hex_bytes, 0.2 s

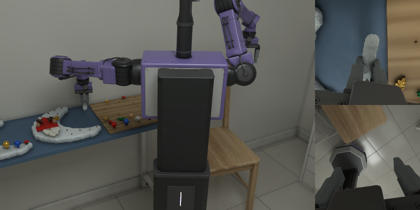R 465 584 1698, 0 100 0, 100 0 -2, 94. L -402 851 1717, 0 100 0, 99 0 17, 18. Base. Camera 927, 0 45 89, 100 -1 0

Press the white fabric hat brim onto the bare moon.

8008008008008008000005FD6697A77FA802BD2FFF800800800
